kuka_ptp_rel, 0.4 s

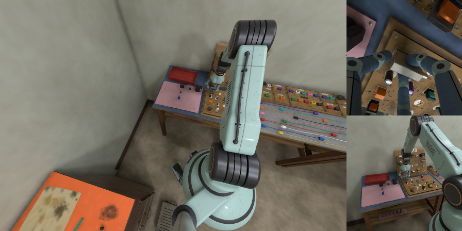R joints 44 48 85 9 41 86, 390 -410 46, 1 0 -100, -74 -68 0, 24, tips 0 -31 147, 13 6 147, -13 6 147. Torso joints 268. Base. Head -32 61. Camera 29 175 728, 41 -26 -87, -53 -85 0

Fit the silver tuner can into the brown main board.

PTP_REL {A1 -0.07, A2 0.81, A3 -0.21, A4 0.10, A5 -0.60, A6 -0.08}
GRIP(8.5)
SET_index({index_x 5.4, index_y 0.8, index_z 2.4})
SET_middle({middle_x -5.4, middle_y 1.2, middle_z 2.4})
